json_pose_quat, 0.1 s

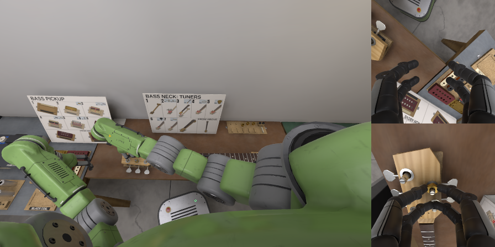R 442 173 64, -6 -20 -98, 95 -30 0, 14, tips 18 -16 147, 18 14 146, -18 6 143, -18 -6 143. L 385 412 134, 0 -1 -100, -39 92 0, 55, tips 19 36 147, 18 -36 147, -18 -36 147, -18 35 147. Base. Head -16 57. Camera 100 -16 782, 52 -15 -84, -28 -96 0
{"right": {"position": [0.442, 0.173, 0.064], "rotation": [0.062, 0.802, 0.588, -0.086], "gripper": 0.014, "thumb": [0.018, -0.016, 0.147], "index": [0.018, 0.014, 0.146], "middle": [-0.018, 0.006, 0.143], "ring": [-0.018, -0.006, 0.143]}, "left": {"position": [0.385, 0.412, 0.134], "rotation": [0.001, 0.199, -0.980, 0.002], "gripper": 0.055, "thumb": [0.019, 0.036, 0.147], "index": [0.018, -0.036, 0.147], "middle": [-0.018, -0.036, 0.147], "ring": [-0.018, 0.035, 0.147]}, "base": [0.000, 0.000, 0.000], "head": [-0.279, 0.995]}

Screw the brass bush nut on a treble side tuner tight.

{"right": {"position": [0.439, 0.174, 0.064], "rotation": [0.053, 0.859, 0.501, -0.093], "gripper": 0.000, "thumb": [0.018, -0.004, 0.142], "index": [0.018, -0.002, 0.140], "middle": [-0.018, 0.000, 0.139], "ring": [-0.018, 0.001, 0.140]}, "left": {"position": [0.386, 0.412, 0.134], "index": [0.018, -0.035, 0.146]}}
